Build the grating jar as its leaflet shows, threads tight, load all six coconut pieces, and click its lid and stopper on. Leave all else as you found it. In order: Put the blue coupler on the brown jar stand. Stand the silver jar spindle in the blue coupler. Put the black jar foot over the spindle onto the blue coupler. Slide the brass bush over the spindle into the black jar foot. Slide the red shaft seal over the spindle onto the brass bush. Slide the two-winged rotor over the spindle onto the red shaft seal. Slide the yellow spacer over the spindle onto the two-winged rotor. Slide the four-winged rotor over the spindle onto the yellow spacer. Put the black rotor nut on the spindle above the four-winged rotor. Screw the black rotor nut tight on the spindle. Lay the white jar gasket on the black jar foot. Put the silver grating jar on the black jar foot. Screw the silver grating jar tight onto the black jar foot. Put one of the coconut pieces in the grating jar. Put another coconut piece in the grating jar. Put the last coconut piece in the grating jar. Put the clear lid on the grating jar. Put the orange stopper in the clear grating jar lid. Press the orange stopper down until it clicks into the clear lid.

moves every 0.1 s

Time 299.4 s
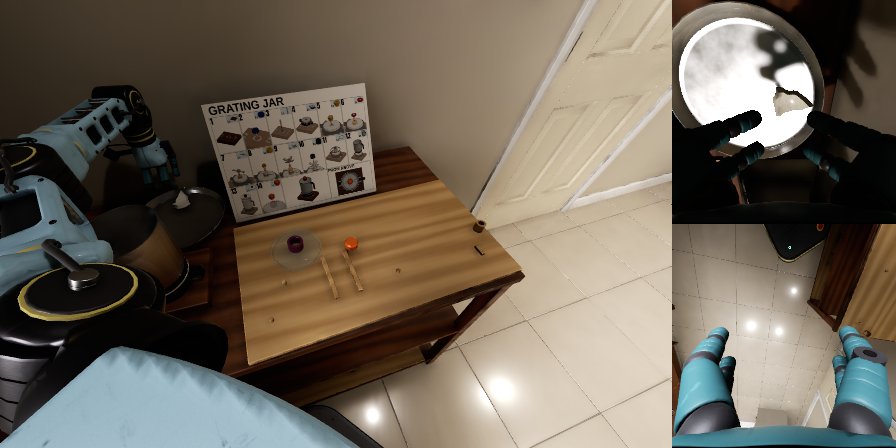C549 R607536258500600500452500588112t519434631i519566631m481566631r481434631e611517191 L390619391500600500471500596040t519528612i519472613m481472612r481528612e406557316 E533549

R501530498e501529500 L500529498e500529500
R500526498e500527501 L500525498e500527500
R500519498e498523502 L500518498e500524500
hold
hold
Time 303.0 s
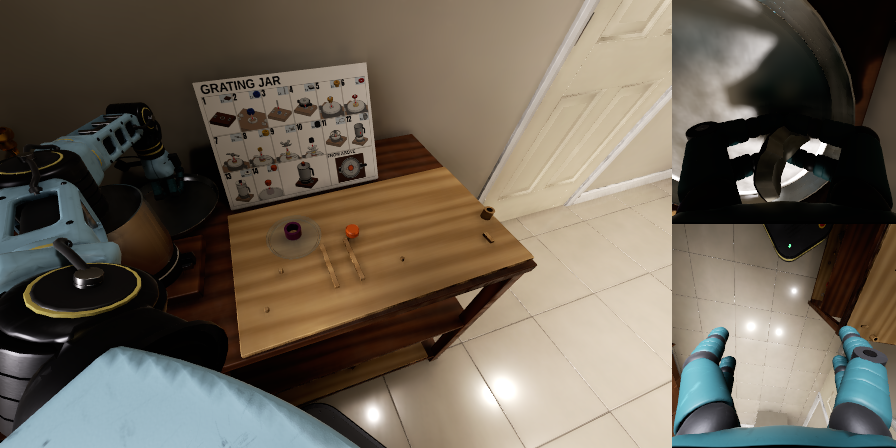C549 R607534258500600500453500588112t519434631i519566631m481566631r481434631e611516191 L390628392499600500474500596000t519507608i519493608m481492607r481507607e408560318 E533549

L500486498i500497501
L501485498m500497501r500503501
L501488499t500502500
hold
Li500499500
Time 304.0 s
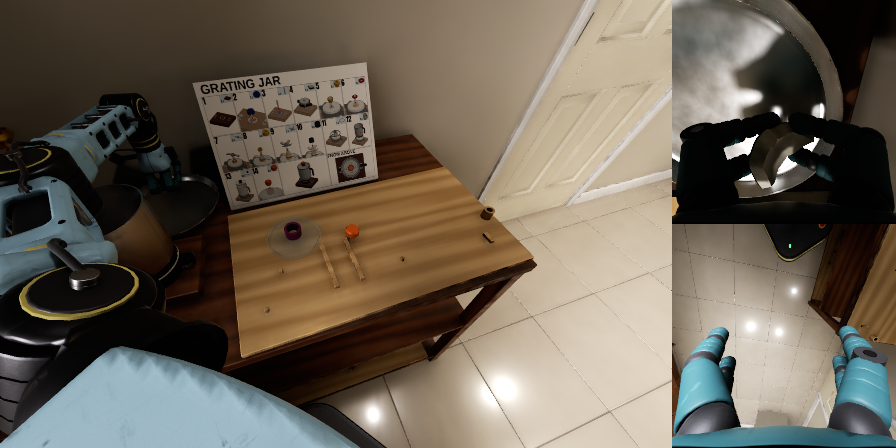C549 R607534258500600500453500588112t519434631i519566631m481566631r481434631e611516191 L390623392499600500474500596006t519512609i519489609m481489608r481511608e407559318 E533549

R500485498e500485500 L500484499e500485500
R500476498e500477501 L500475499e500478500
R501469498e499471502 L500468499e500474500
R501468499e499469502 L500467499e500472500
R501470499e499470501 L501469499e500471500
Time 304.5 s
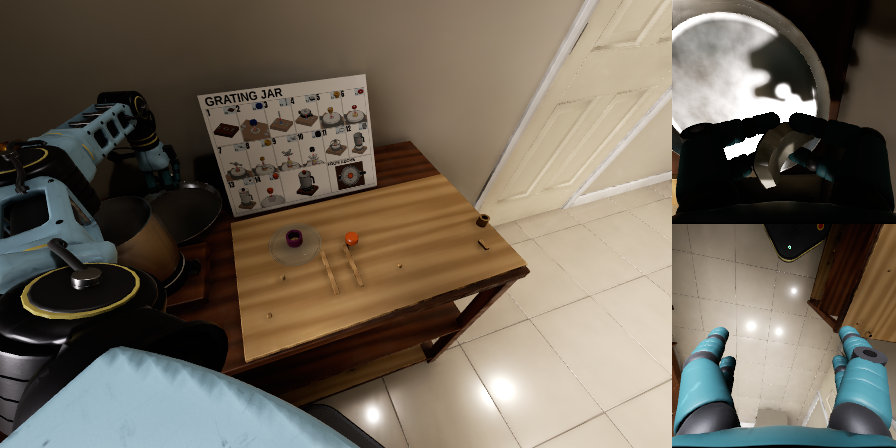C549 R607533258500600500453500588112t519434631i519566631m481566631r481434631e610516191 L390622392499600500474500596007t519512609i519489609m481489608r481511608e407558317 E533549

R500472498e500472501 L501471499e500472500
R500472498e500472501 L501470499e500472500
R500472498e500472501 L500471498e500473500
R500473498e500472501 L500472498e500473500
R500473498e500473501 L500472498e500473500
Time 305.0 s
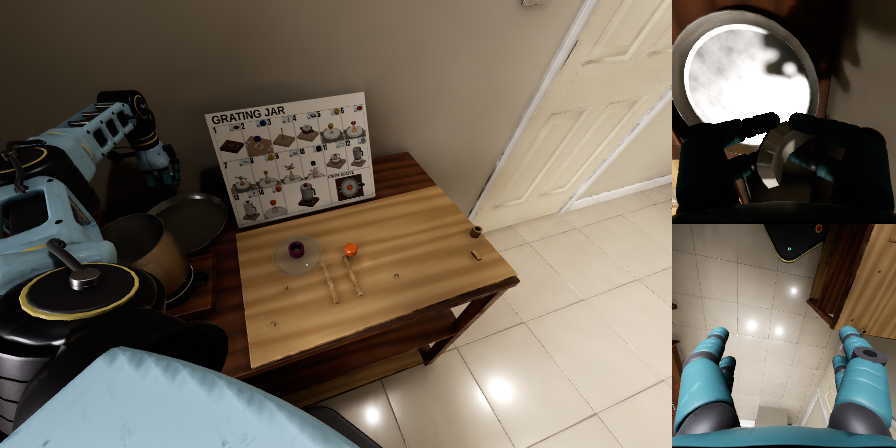C549 R607533258500600500453500588112t519434631i519566631m481566631r481434631e610516191 L390621392499600500474500596007t519512609i519489609m481489608r481511608e407558317 E533549

R500473498e500473501 L500472499e501474501
R501476498e501475500 L500475499e501474501
R501481498e502478499 L501481499e502477501
L501488499
hold
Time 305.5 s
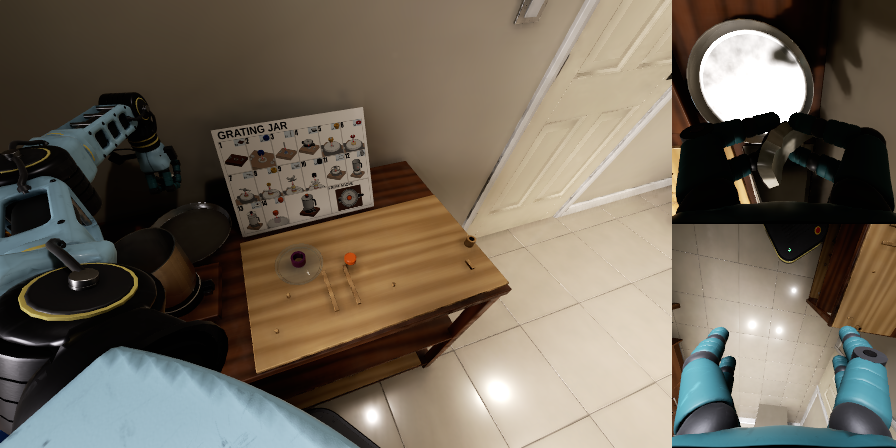C549 R607534258500600500452500588112t519434631i519566631m481566631r481434631e611516191 L390623392499600500474500596007t519512609i519489609m481489608r481511608e407559318 E533549

hold
R500499499
L500498498
hold
hold
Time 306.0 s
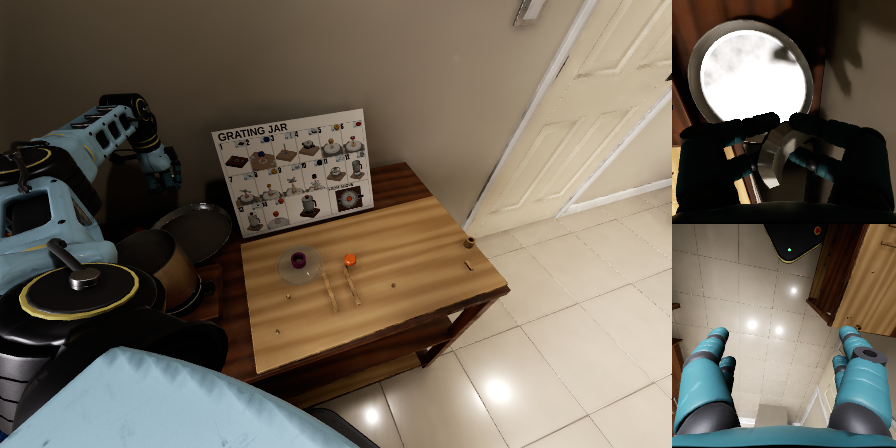C549 R607534258500600500452500588112t519434631i519566631m481566631r481434631e611516191 L390623392499600500474500596007t519512609i519489609m481489608r481511608e407559317 E533549

L502494492
L505487482499501499500
L509477467498501498500
L514468451497500497500
L517461439496500496500
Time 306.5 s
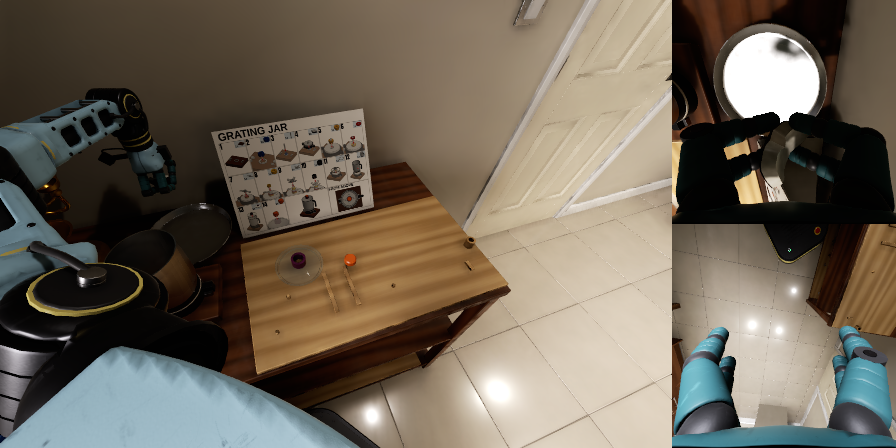C549 R607534258500600500453500588112t519434631i519566631m481566631r481434631e611516191 L393616381500600499474501597007t519512609i519489609m481489608r481511608e399552308 E533549

L520458432494500496500
L521457430494500495500
L521458429493500495500
L521460428493500495500
L521464427493500495500
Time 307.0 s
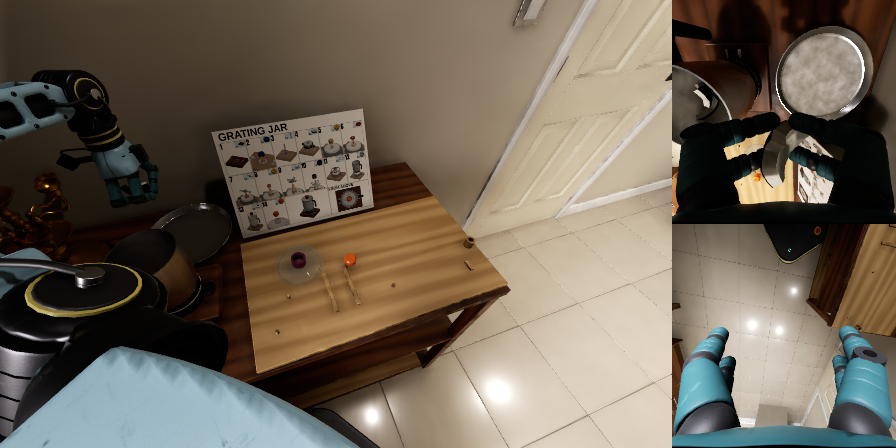C549 R607534258500600500453500588112t519434631i519566631m481566631r481434631e611516191 L401599354505600492474509596007t519512609i519489609m481489608r481511608e391535285 E533549

L522473425493500495500
L522484424493500495500e501485441
L520497432493500495500
L516507445
L511510464496500497500
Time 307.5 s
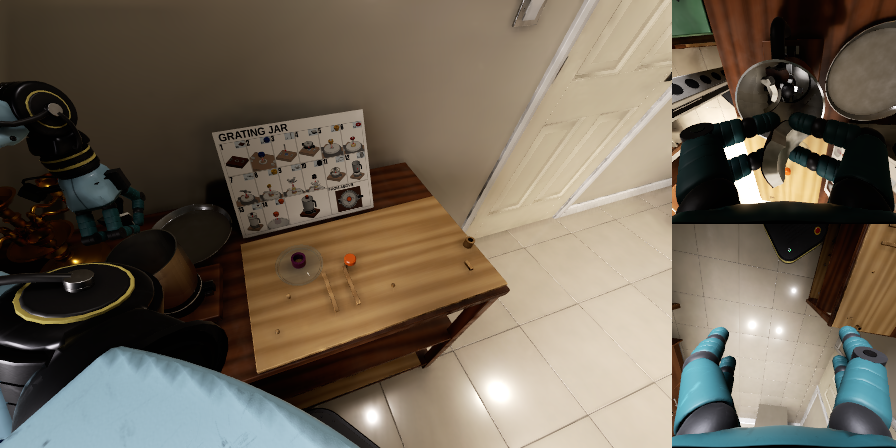C549 R607535258500600500453500588112t519434631i519566631m481566631r481434631e611516192 L409596328510599486475516595007t519512609i519489608m481489608r481511608e391528263 E533549

L506508481
hold
L501501497
hold
hold
L500507497i500499501m500499501r500501501
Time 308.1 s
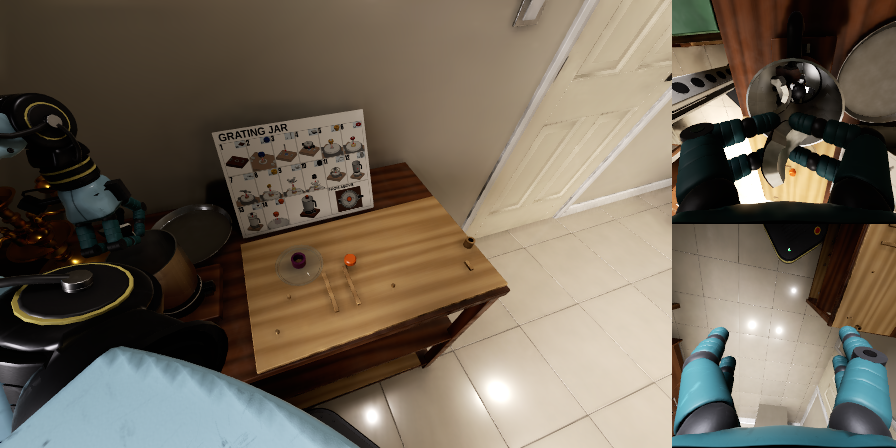C549 R607535258500600500452500588112t519434631i519566631m481566631r481434631e611516191 L410598325511598484475518595007t519512609i519489608m481489608r481511608e392528260 E533549

L501515496t500505502i500495502m500495502r500505502
L502522495t500512503i500488503m500488503r500512503
L503524495t500515503i500484503m500484503r500515503
L503524495t500512502r500513502
L503522495
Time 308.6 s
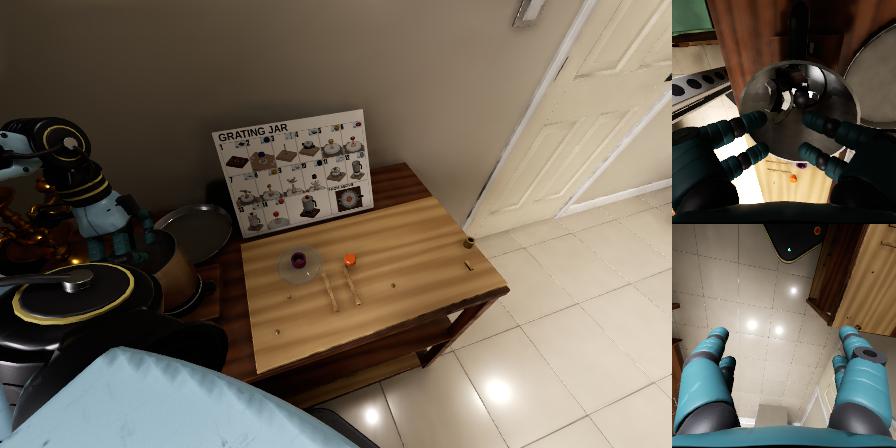C549 R607535258500600500453500588112t519434631i519566631m481566631r481434631e611516191 L411606324511598484475519595034t519526612i519475612m481475612r481524612e391529261 E533549

L502516496
hold
L500503498
hold
hold
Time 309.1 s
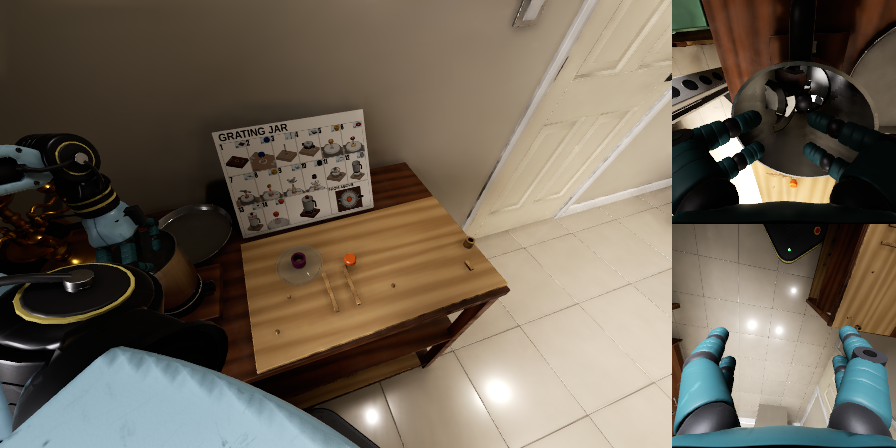C549 R607535258500600500452500588112t519434631i519566631m481566631r481434631e611516191 L411610323511598484475519595040t519528612i519472612m481472612r481528612e391529261 E533549

hold
L500485499e501500495
L500472499e502499492
L500462499e503497490
L500462499e503496492
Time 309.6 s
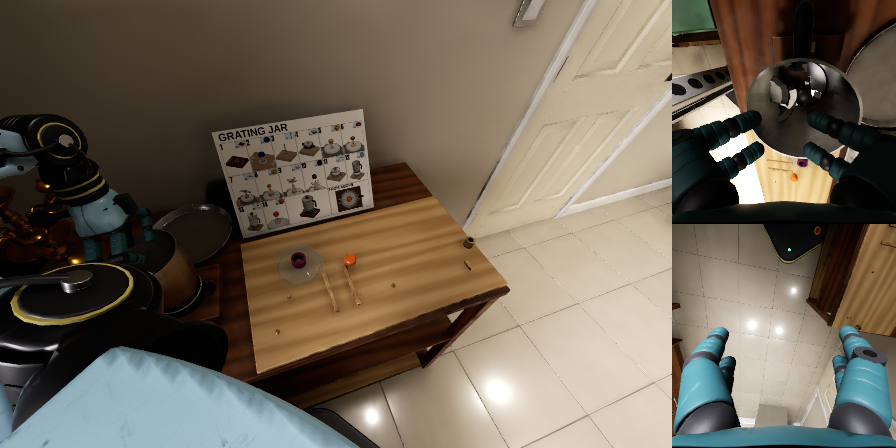C549 R607535258500600500453500588112t519434631i519566631m481566631r481434631e611516191 L411601323511598484475518595040t519528612i519472612m481472612r481528612e392528259 E533549

L500472499e502497495
hold
hold
hold
hold
L500499499
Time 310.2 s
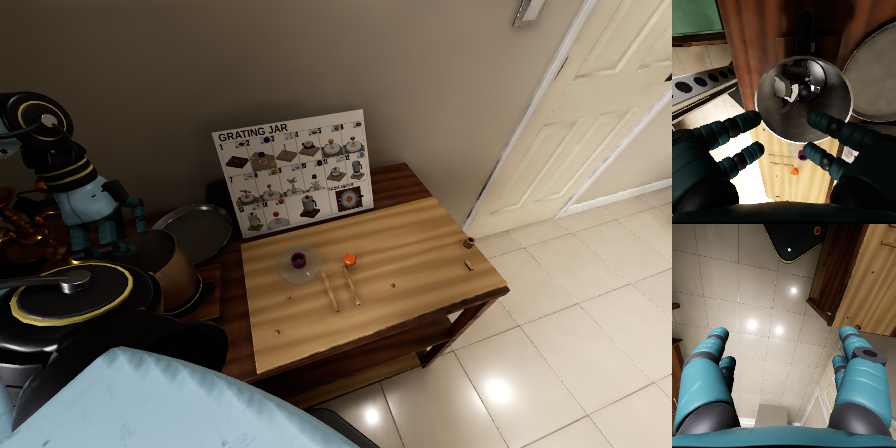C549 R607535258500600500453500588112t519434631i519566631m481566631r481434631e611516191 L411596323511598484475519595040t519528612i519472612m481472612r481528612e392528258 E533549

Lt500502502i500498502m500498502r500502502
Lt500510511i500490511m500490511r500511511
Lt500523517i500476518m500476518r500524518
Lt500531516i500468517m500468517r500532517
Lt500525509i500472510m500472510r500527510
hold
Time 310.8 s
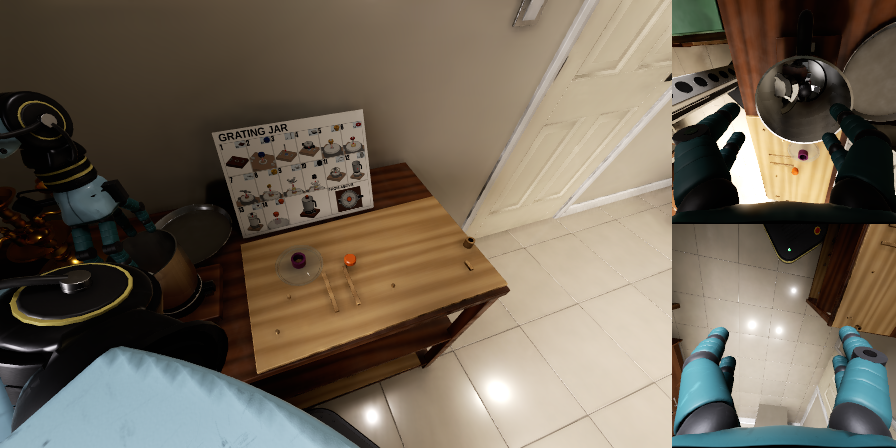C549 R607535258500600500453500588112t519434631i519566631m481566631r481434631e611516191 L411596323511598484475519595101t519559631i519442632m481442631r481558631e392528258 E533549

Lt500507500i500492500m500492500r500508500
Li500497499
hold
L504495501t500488500i500511500m500511500r500488500
L511486504m500512500r500488500
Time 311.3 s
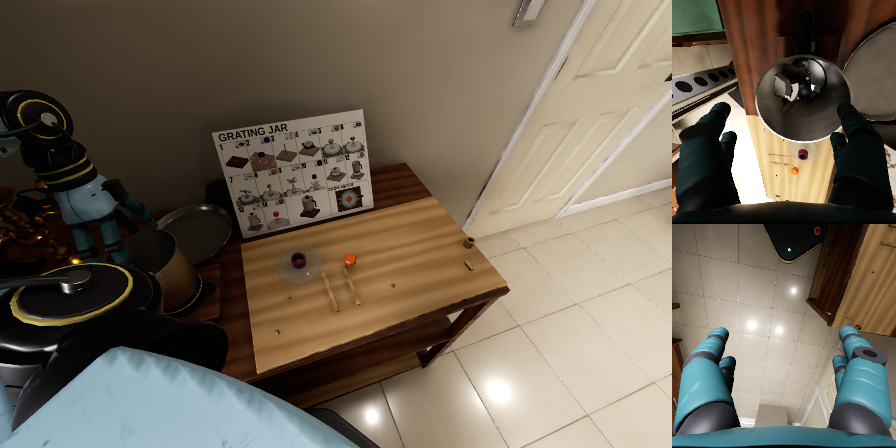C549 R607535258500600500453500588112t519434631i519566631m481566631r481434631e611516191 L412595323511598484475518595105t519560632i519439632m481439632r481560632e392528258 E533549

L526484510502500501500t500490499i500511499r500489499
L545489517503501502500t500491499i500510499m500509499r500490499
L560502522504501503500t500490499i500510499m500510499r500489499
L567517525505501503500t500489500i500512500m500511500r500488500e496507552
L568530525505501502500t500488500i500513500m500511500r500487500
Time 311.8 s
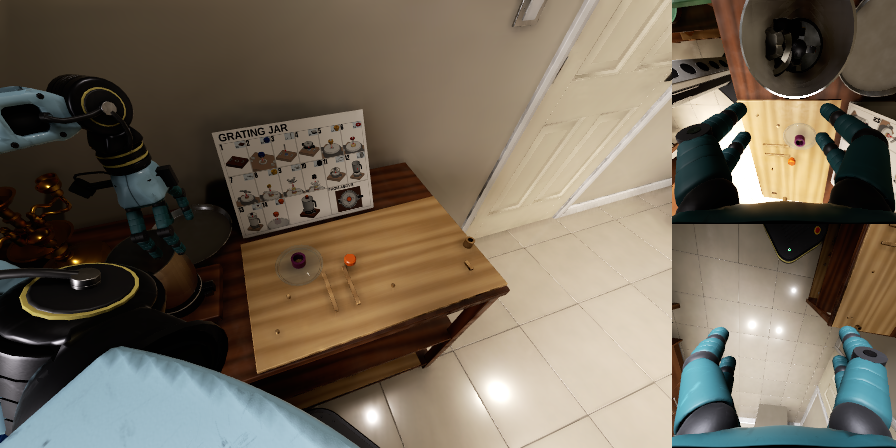C549 R607535258500600500453500588112t519434631i519566631m481566631r481434631e611516191 L431595331506599488476513596073t519544631i519455631m481454631r481544631e391527269 E533549

L566540524505501502500t500488500i500513500m500512500r500487500
L563546523505501501500t500489500i500512500m500511500r500489500
L562549522505501501500t500495500i500505500m500510500r500495500
L561550521506501501500t500497500i500505500m500505500r500496500
L561551521506501501500t500498500r500497500
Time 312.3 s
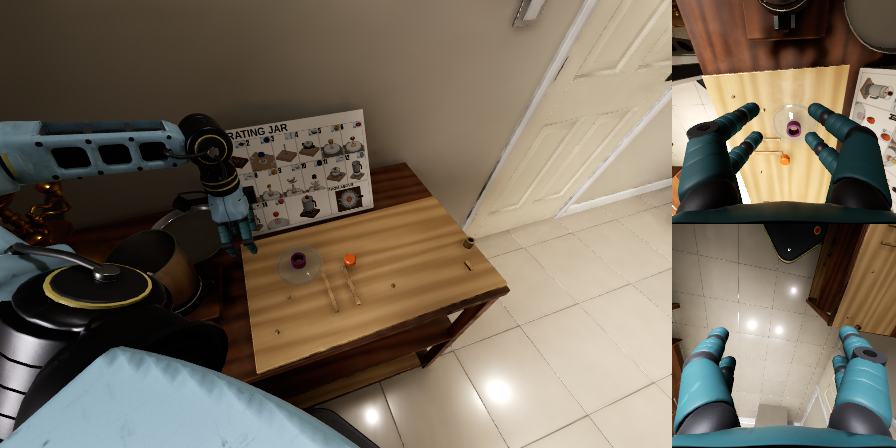C549 R607535258500600500453500588112t519434631i519566631m481566631r481434631e611516191 L456614341503600493477507597049t519532631i519467631m481467631r481532631e394538297 E533549

L561552521506501501500t500494499i500509499m500507499r500491499
L560552521506501502500t500498500i500503500m500504500r500497500
L551550517t500501500i500499500m500501500r500501500
L538545512504500501500m500498500
L523535506
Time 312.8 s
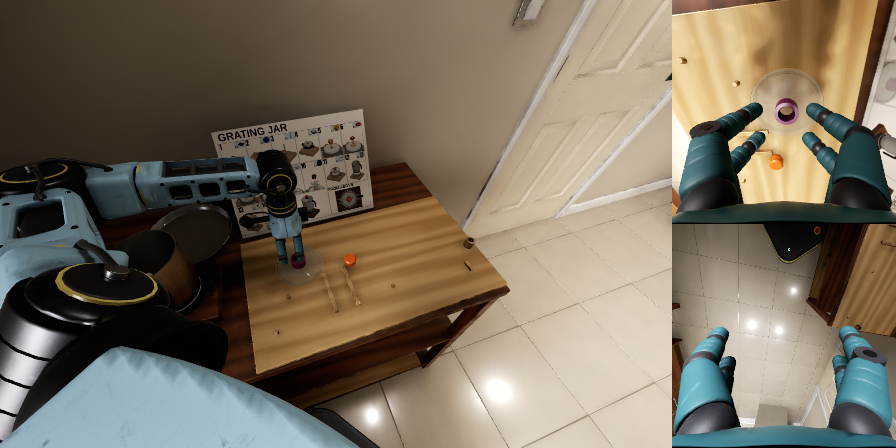C549 R607535258500600500453500588112t519434631i519566631m481566631r481434631e610516191 L476633348500600498478502597045t519531631i519470631m481470631r481530631e407563316 E533549

L511521502
hold
hold
hold
hold
hold
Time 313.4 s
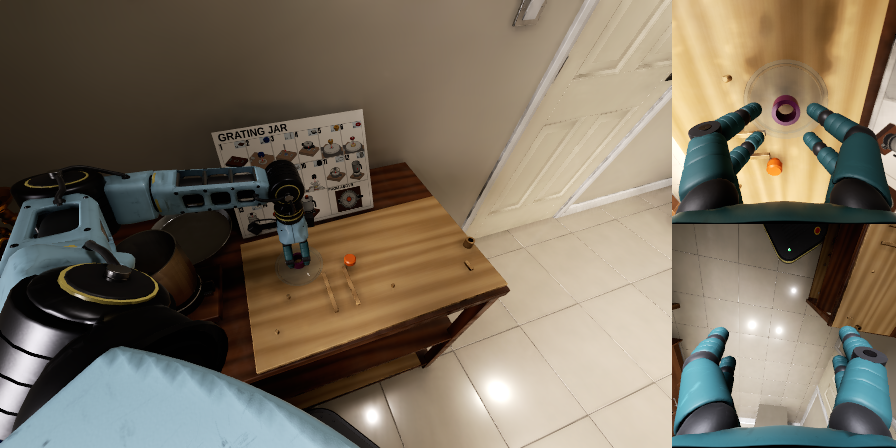C549 R607535258500600500453500588112t519434631i519566631m481566631r481434631e611516191 L478637349500600500478500597046t519531631i519469631m481469631r481531631e409567318 E533549

hold
L499500500
hold
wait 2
L499506500
L498512501
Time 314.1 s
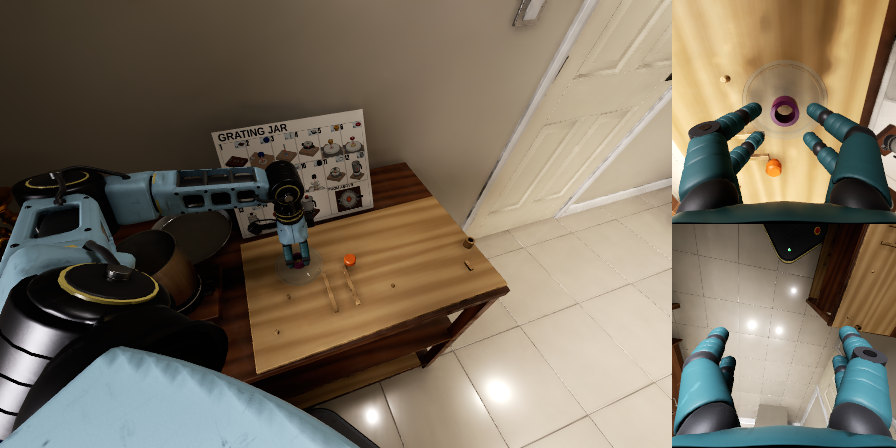C549 R607535258500600500453500588112t519434631i519566631m481566631r481434631e611516191 L478638349500600500478500597046t519531631i519469631m481469631r481531631e409567318 E533549

L498516501
L499517500
L499516499
L500514499501500500500
L499510499
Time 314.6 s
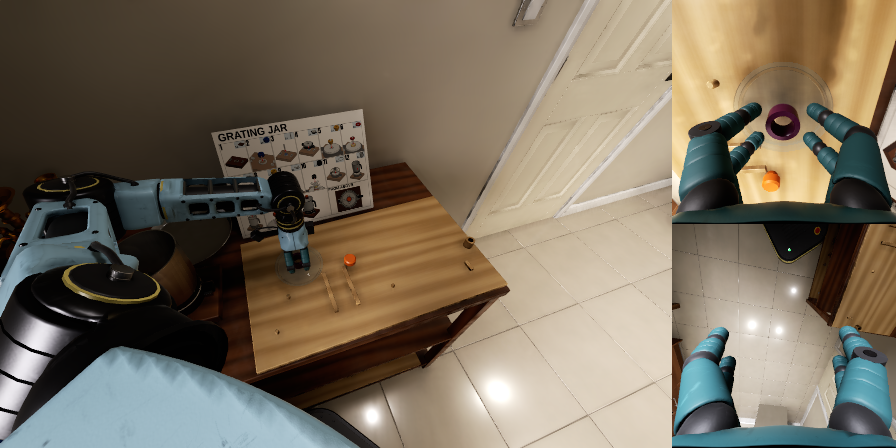C549 R607535258500600500453500588112t519434631i519566631m481566631r481434631e611516191 L477645350500600500478500598046t519531631i519469631m481469631r481531631e410570318 E533549

hold
hold
hold
hold
Lt500495500i500505500m500505500r500495500
hold
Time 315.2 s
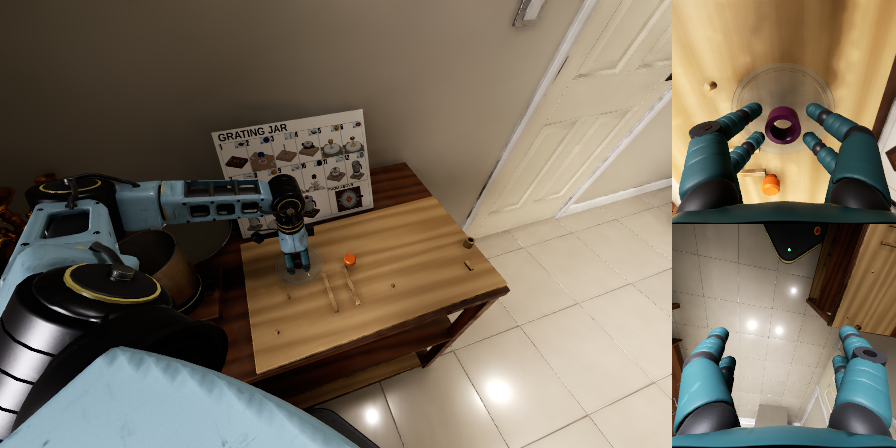C549 R607535258500600500453500588112t519434631i519566631m481566631r481434631e611516191 L477646350500600500478500598042t519529631i519471631m481471631r481529631e410570318 E533549

Lt500495500m500505500
Lt500495500i500505500m500505500r500495500
Lt500495500i500505500m500505500r500496500
Lt500495500i500505500m500505500r500496500
Lt500495500i500505500m500505500r500496500
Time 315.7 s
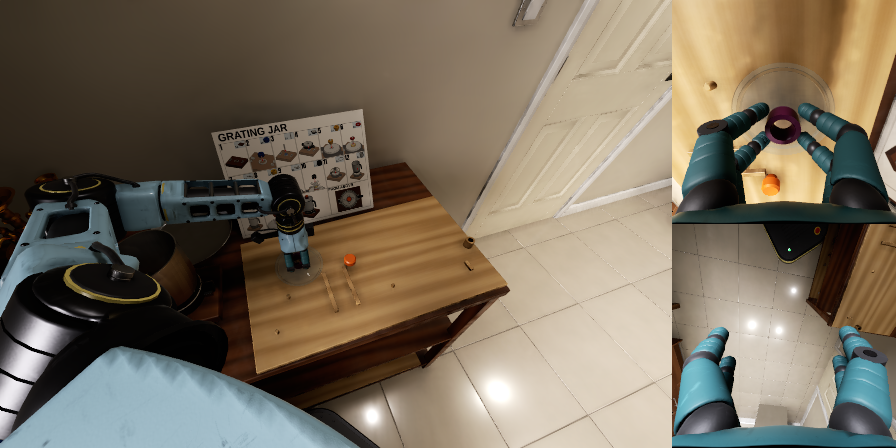C549 R607535258500600500452500588112t519434631i519566631m481566631r481434631e611516191 L477646350500600500478500598028t519522631i519478631m481478631r481523631e410570318 E533549

Lt500495500i500505500m500505500r500496500
Lt500495500i500505500m500505500r500496500
Lt500495500i500505500m500505500r500496500
Lt500495500i500505500m500501500r500496500
Lt500501500i500505500r500501500
Lt500496498i500506498m500508497r500494498
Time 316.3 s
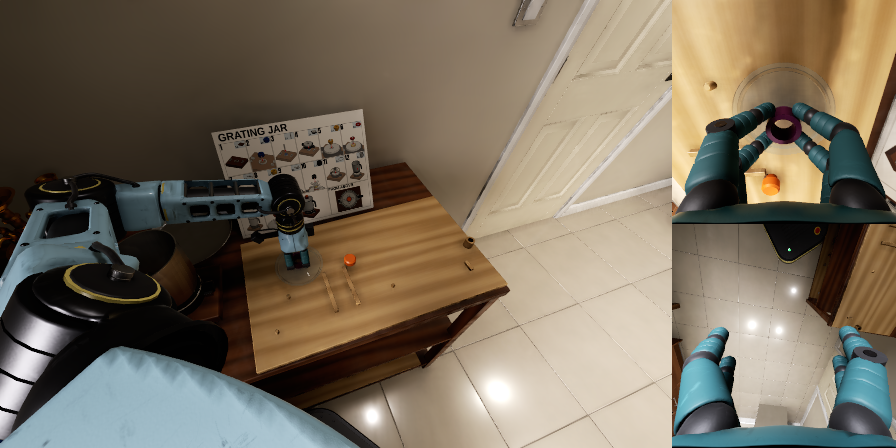C549 R607535258500600500453500588112t519434631i519566631m481566631r481434631e611516191 L477646350500600500478500598017t519517631i519484631m481481632r481519631e410570318 E533549

Lt500492496i500511495m500515494r500488495
Lt500490496i500512495m500516494r500485495
Lm500514495
hold
Lm500514495
Li500511495m500515495r500486495
Li500512495
Lt500492497m500515494
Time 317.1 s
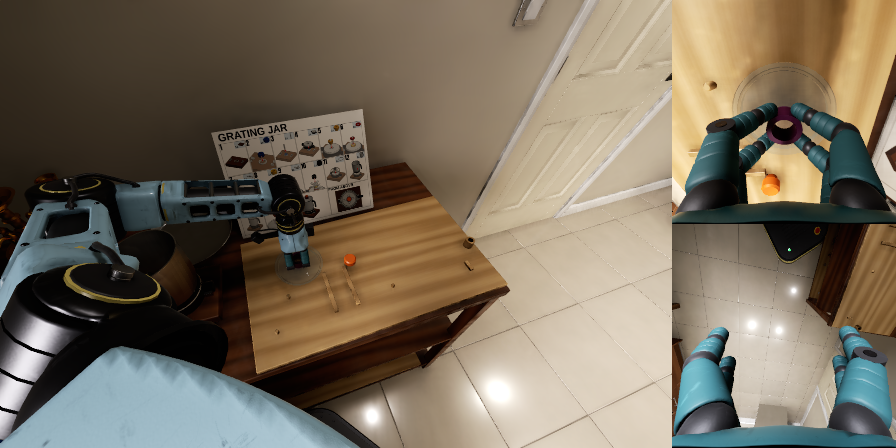C549 R607535258500600500452500588112t519434631i519566631m481566631r481434631e611516191 L477646350500600500478500598013t519515630i519486630m481484631r481517630e410570318 E533549

L499492499t499491497i500513495m500516494r500485494
L498480498
L490464496r500484494
L478450491i500514494m500517493
L466441487t500489496i500516493m500519492r500482493
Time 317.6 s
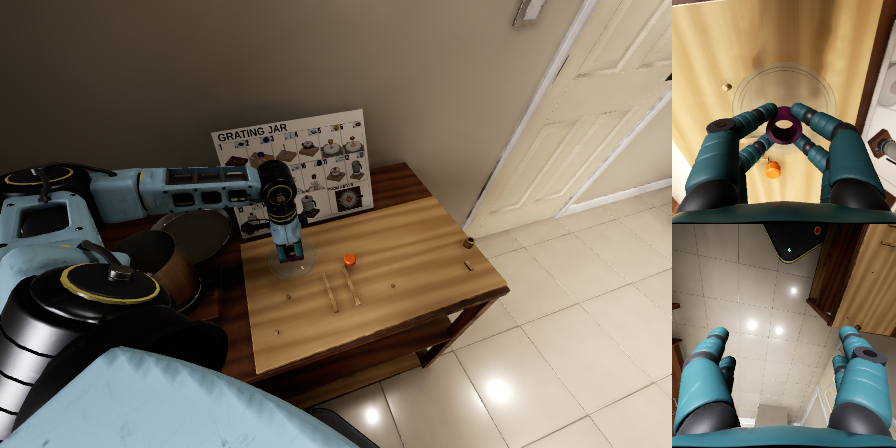C549 R607535258500600500453500588112t519434631i519566631m481566631r481434631e610516191 L473634348500600501478499597012t519514630i519486630m481484631r481517630e407564316 E533549

L459437484
L455435483e472442461
L454435482t499490496
L454435482
L453436481
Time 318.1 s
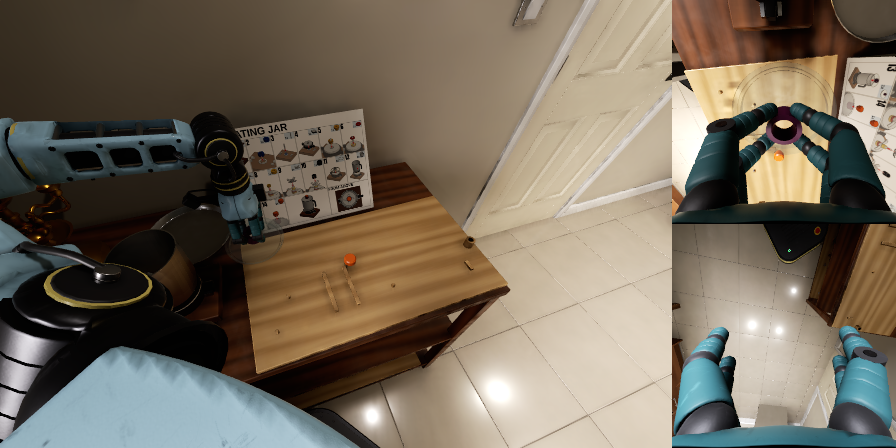C549 R607534258500600500452500588112t519434631i519566631m481566631r481434631e611516191 L455608342500600501478499597012t519514630i519486630m481484631r481517630e395540300 E533549

L451438481
L448442479e490473435
L442452477e493482432
L435466475
L429479473e498503431
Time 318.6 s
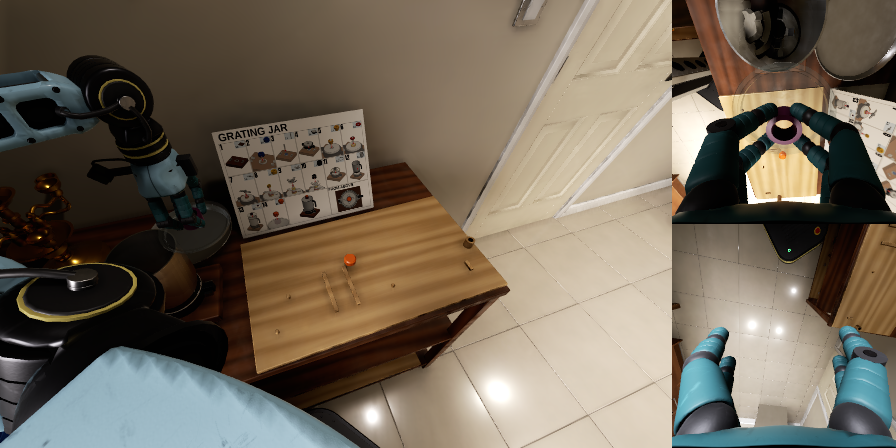C549 R607535258500600500452500588112t519434631i519566631m481566631r481434631e611516191 L433589334500600501478499598012t519514630i519486630m481484631r481517630e391529273 E533549

L426488472e497523437
L433497474e498528449
L447505478e501521462
L464509485e502512477
L480509492
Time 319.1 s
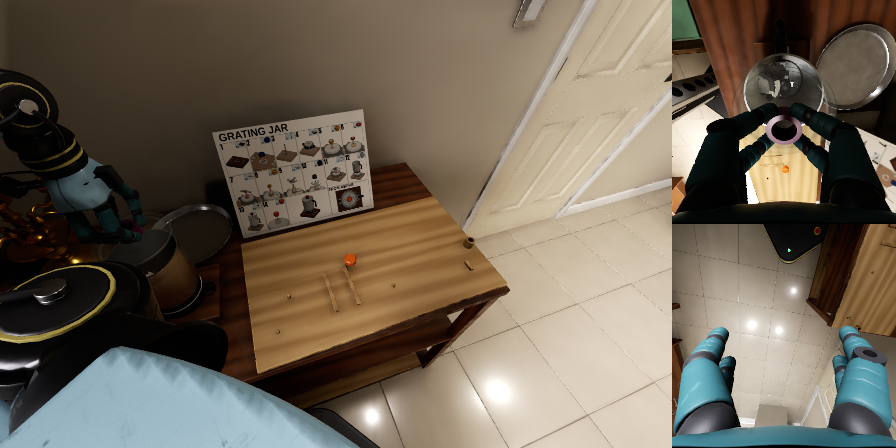C549 R607535258500600500452500588112t519434631i519566631m481566631r481434631e611516192 L411589326501600501478500597012t519514630i519486630m481484631r481517630e391537253 E533549

L492506496
hold
hold
hold
L498509499
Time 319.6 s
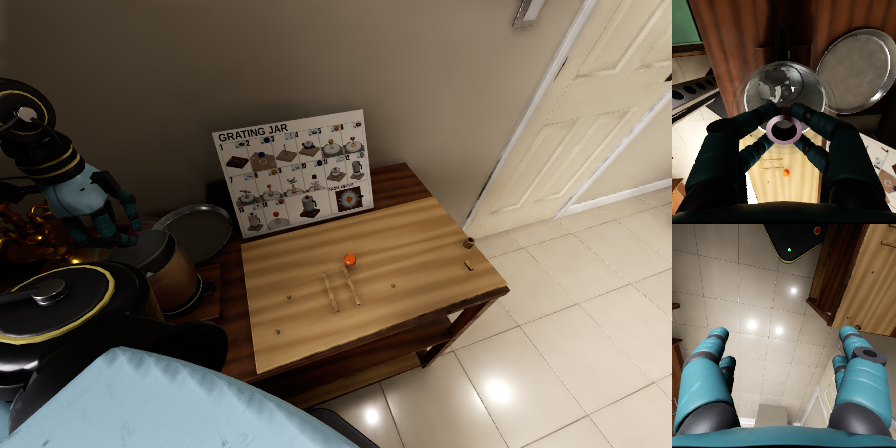C549 R607535258500600500453500588112t519434631i519566631m481566631r481434631e611516191 L409590326500600500478500597012t519514630i519486630m481484631r481517630e391537251 E533549

L498517499
L498521499500500499500
L498520499
L499516499
L499513499
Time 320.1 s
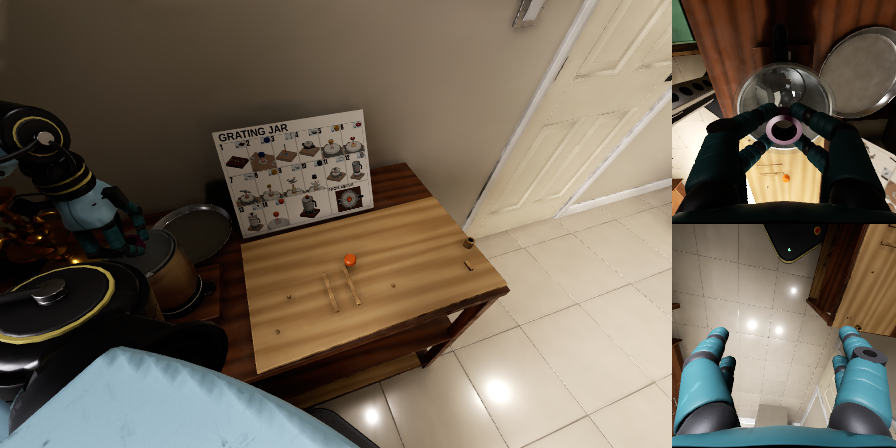C549 R607535258500600500452500588112t519434631i519566631m481566631r481434631e611516191 L408598326501600500478500597012t519514630i519486630m481484631r481517630e390538251 E533549

L500508499
Lt499491497i501516493m501519492r501482492
hold
hold
L499495499
L499486499
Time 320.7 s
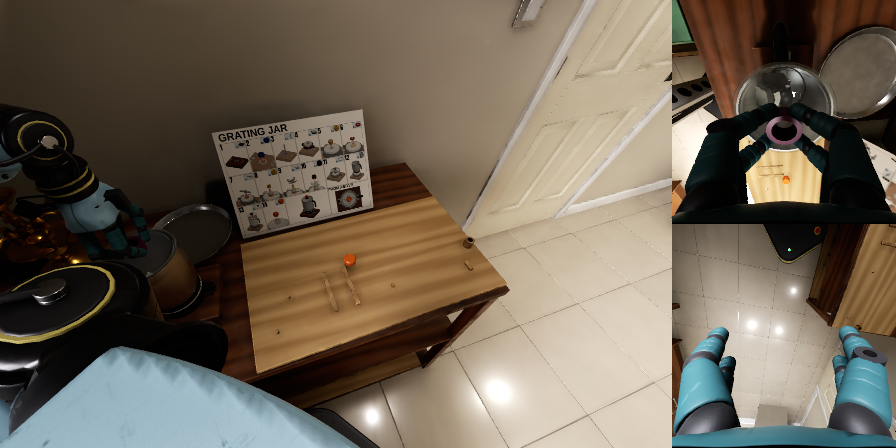C549 R607535258500600500453500588112t519434631i519566631m481566631r481434631e611516191 L408598326500600500478500597012t519514630i519486630m481484631r481517630e390538251 E533549

L499478500e500501498
L500475500
L500481499
hold
L500496499i501515494m501519492r501482492
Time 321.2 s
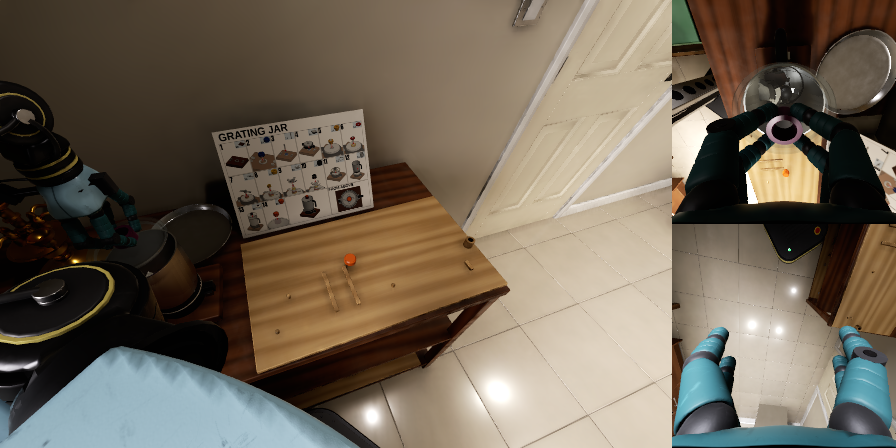C549 R607535258500600500452500588112t519434631i519566631m481566631r481434631e611516191 L408591326501600500478500597012t519514630i519486630m481484631r481517630e391537251 E533549

hold
hold
L500508499
L500516499500500499500
L500520499
L499518499
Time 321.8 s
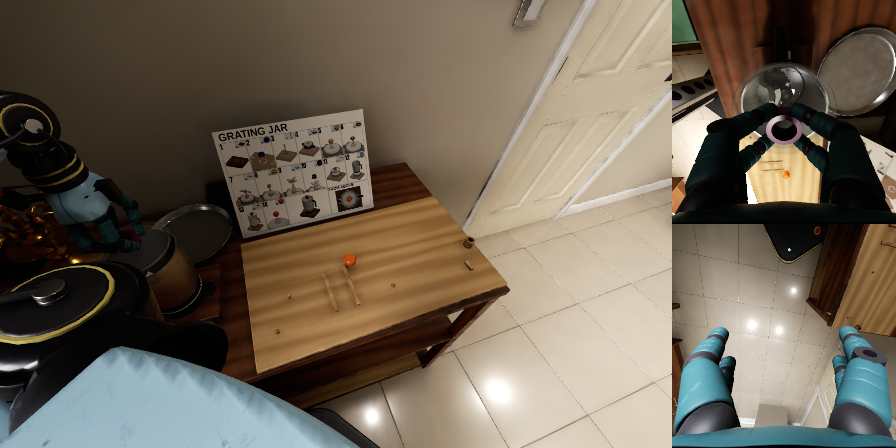C549 R607535258500600500452500588112t519434631i519566631m481566631r481434631e611516191 L408595326502600500478500597012t519514630i519486630m481484631r481517630e390538251 E533549

L500515499
L500511499
L500507499501500500500
hold
Li501515494m501520492r501482492
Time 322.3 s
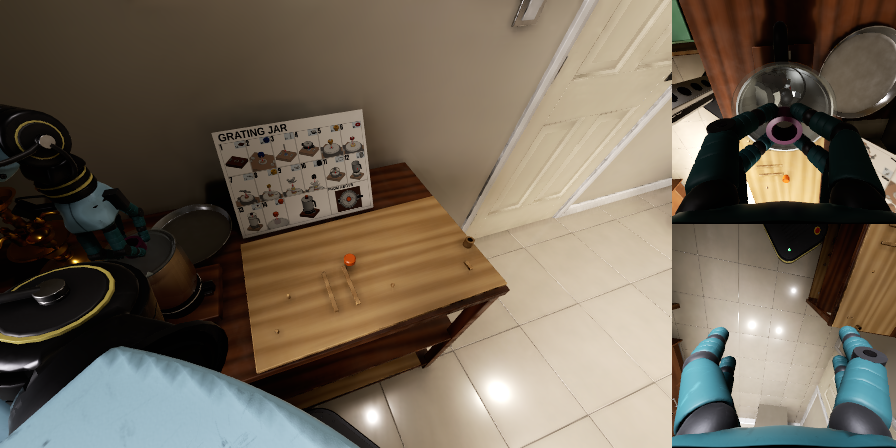C549 R607535258500600500453500588112t519434631i519566631m481566631r481434631e610516192 L408598326501600501478500597011t519514630i519486630m481484631r481517630e390538251 E533549

Li501515494m501520491r501482492
Li501515494m501519492r501482492
Li501515494m501519492r501482492
L499499500i501515494m501519492r501481492
L499491500i501515494m501519492r501481492
L499483499i501515494m501519492r501481492
L499476499i501515494m501519492r501481492e500502498
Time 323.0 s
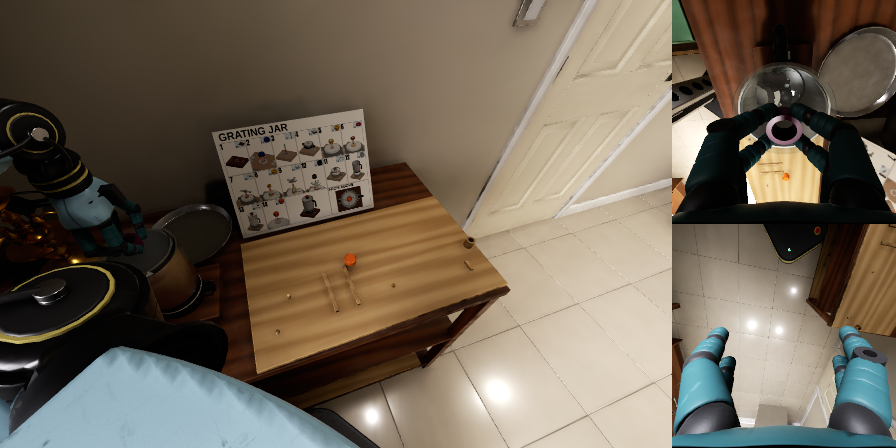C549 R607535258500600500452500588112t519434631i519566631m481566631r481434631e611516191 L408595325502600501478500597012t519514630i519486630m481484631r481517630e391537251 E533549

L500478499i501515494m501519492r501481492e500501499
L501485499i501515494m501519492r501481492
Li501515494m501519492r501481492
Li501515494m501519492r501481492
Li501515494m501519492r501481492
Li501515493m501519491r501481491
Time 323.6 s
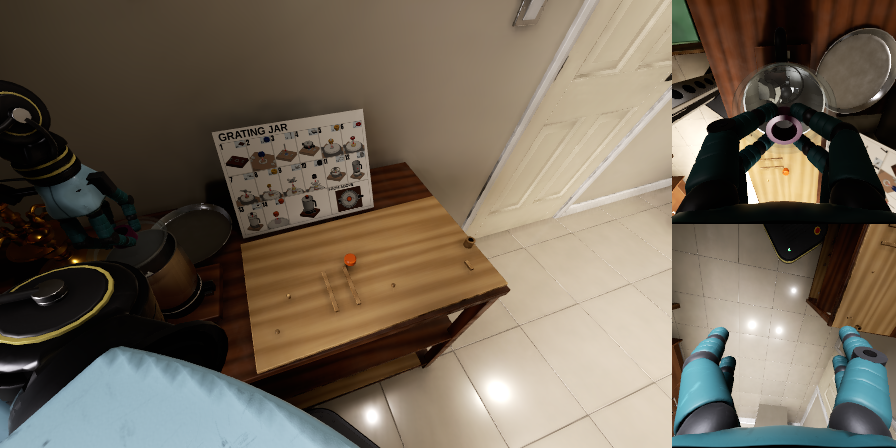C549 R607534258500600500452500588112t519434631i519566631m481566631r481434631e611516191 L408591326502600501478500597012t519514630i519486630m481484631r481516630e391538251 E533549

L500501499i501515493m501519491r501481491
L501508499t499491497i501515494m501519492r501481492
L501516500500500499500i501515494m501519492r501482492
L501519500i501515494m501519492r501482492
L501517500i501515494m501519492r501482492
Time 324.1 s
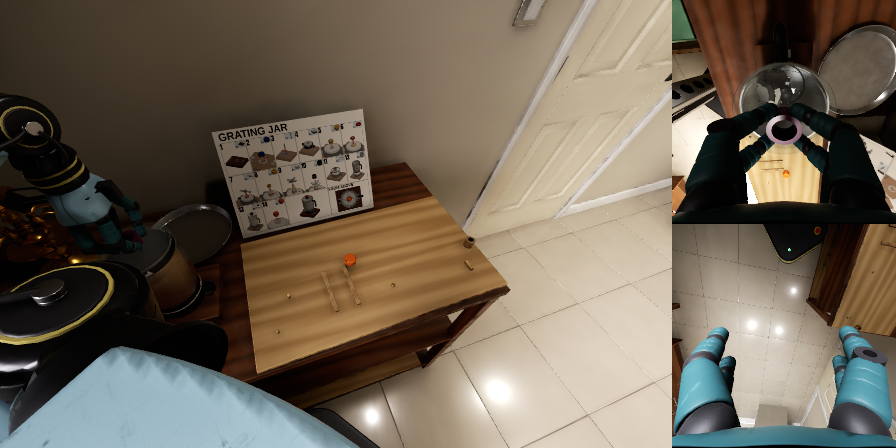C549 R607535258500600500452500588112t519434631i519566631m481566631r481434631e611516191 L409595326503600500478500597012t519514630i519486630m481484631r481516630e391538251 E533549

L501514499i501515494m501519492r501482492
L500511499i502515494m501519492r501482492
L500507499i502515494m502519492r501482492
Li502515494m502519492r502482492
Li502515494m502519492r502481492
L500501499i502515494m502519492r502481492
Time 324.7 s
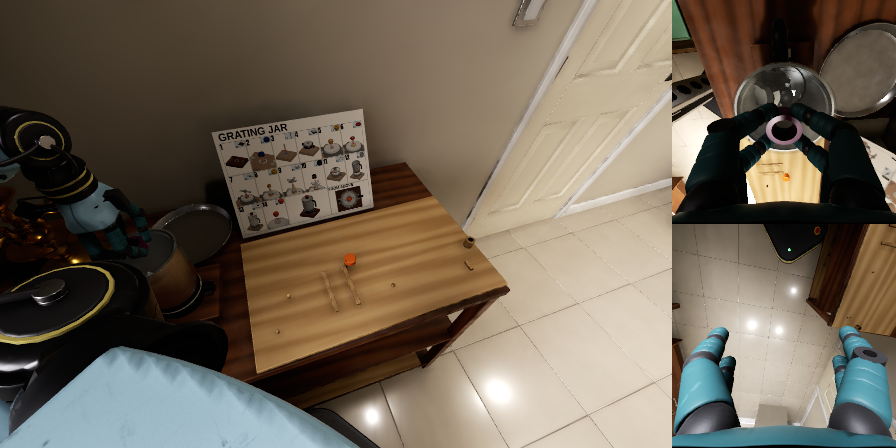C549 R607535258500600500452500588112t519434631i519566631m481566631r481434631e611516191 L409599326503600501478500597012t519514630i519486630m481484631r481516630e390538251 E533549

Li502515494m502519492r502482492
Li502515494m502519492r502482492
L500502499i502515494m502519492r502482492
L500505499i502515494m502519492r502482492
L499508499i502515494m502519492r502482492
L499510499i502515494m502519492r502482492
L499511499i502515494m502519492r502482492
L499511499t500489496i500516493r500483493
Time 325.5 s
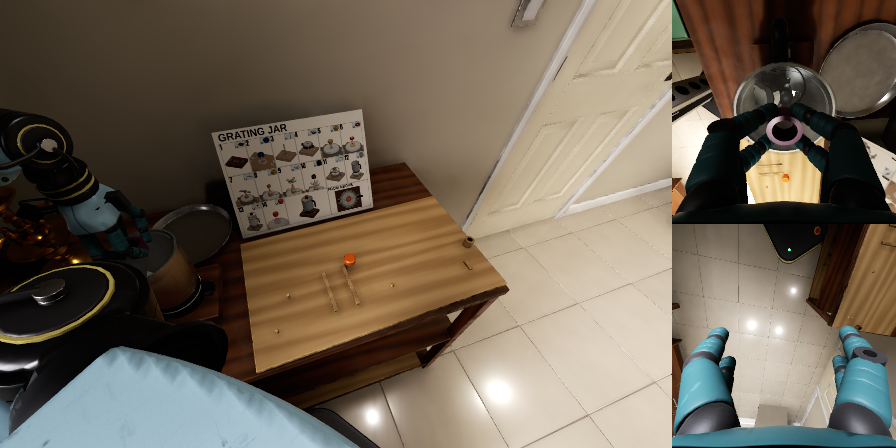C549 R607535258500600500453500588112t519434631i519566631m481566631r481434631e610516192 L408599326502600501478499597011t519514630i519487630m481484630r481517630e390538252 E533549

hold
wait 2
L499507500
L499504500
L498501500
L499499500
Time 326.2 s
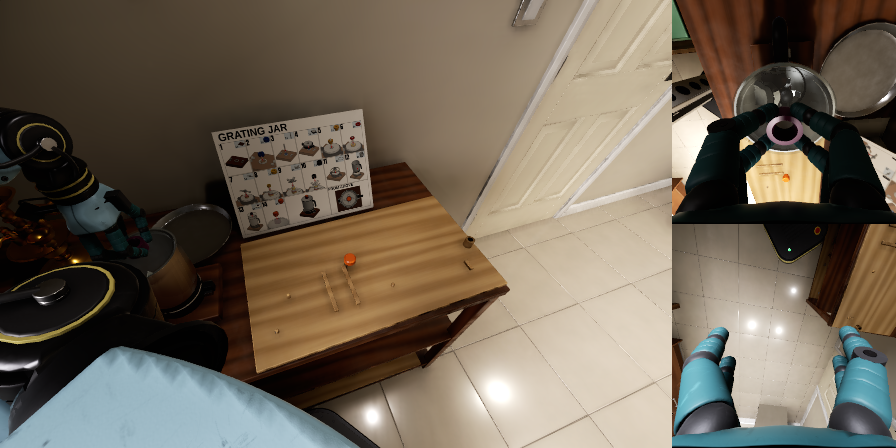C549 R607535258500600500452500588112t519434631i519566631m481566631r481434631e610516192 L409599326502600501478499598011t519514630i519487630m481485630r481517630e390538251 E533549

L499498499
hold
hold
L499499499
Le499504501
hold
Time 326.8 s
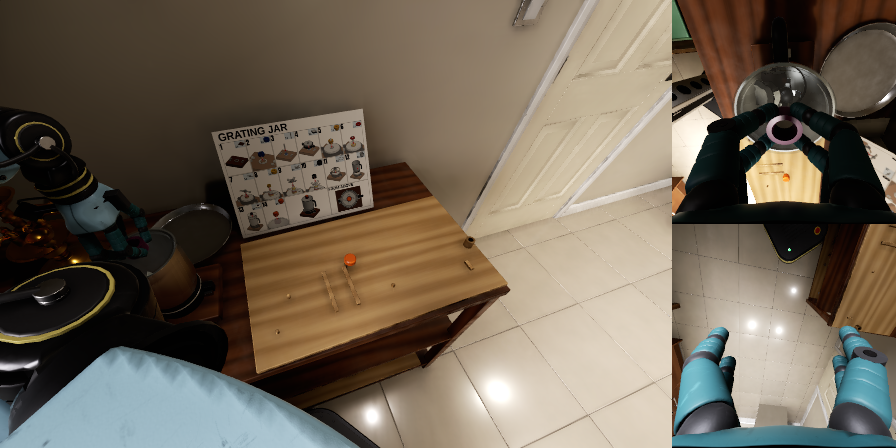C549 R607534258500600500452500588112t519434631i519566631m481566631r481434631e611516191 L409599326503600501478500598011t519514630i519486630m481484631r481517630e390538251 E533549

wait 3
Lt500495498i500508497m500510497r500491497
Lt500501500i500501500m500501500r500501500
Lt500502500i500498500m500498500r500502500
Lt500504500i500496500m500496500r500504500
Lt499507500i500492500m500493500r500506500
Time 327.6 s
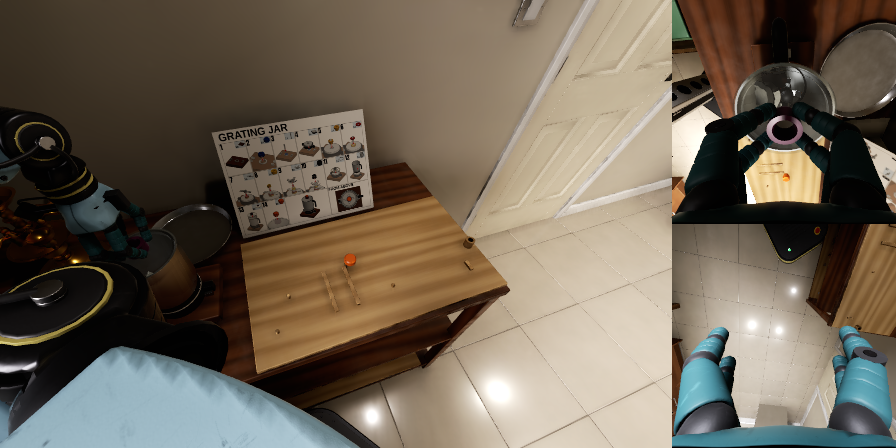C549 R607535258500600500453500588112t519434631i519566631m481566631r481434631e611516191 L409599326503600501478500598017t520517630i519483630m481481631r481521631e390539251 E533549

Lt499509500i500491500m500493499r500507500
Lt499506501m500496500
Lr500501501
Li500499500r500499500
Lr500498500
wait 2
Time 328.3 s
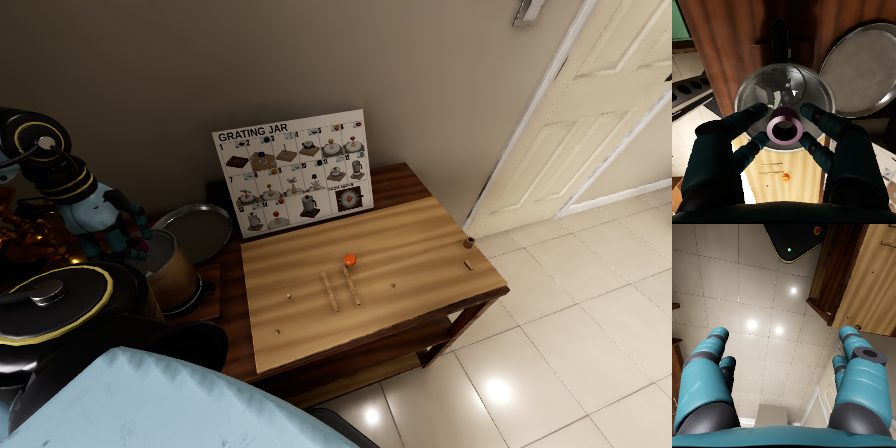C549 R607535258500600500453500588112t519434631i519566631m481566631r481434631e611516191 L409599326503600501478500597032t519524631i519476631m481476631r481524631e390539251 E533549

L500486499t500506500i500494501m500494500r500505500
L504474500
L521468505r500505500
L541473510
L559490515
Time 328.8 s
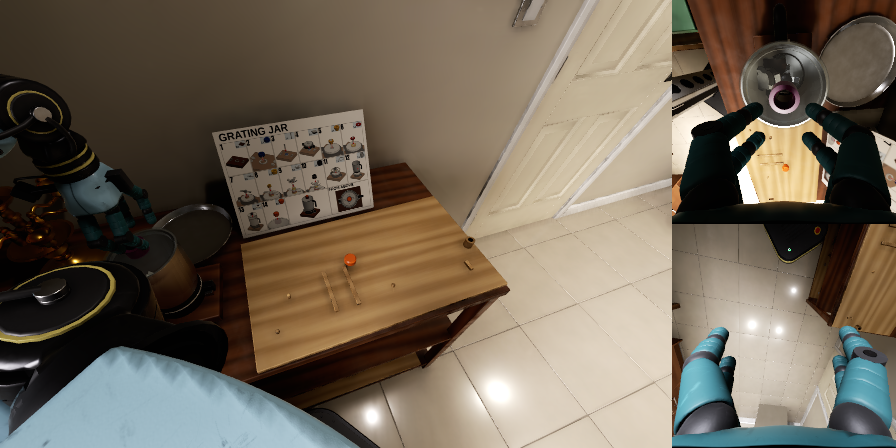C549 R607535258500600500453500588112t519434631i519566631m481566631r481434631e611516192 L414591327503600501478500597043t519530631i519470631m481470631r481529631e390537254 E533549

L568508518500500501500e493499554
L573523518
L573531518
L574534517500500499500
L574536517
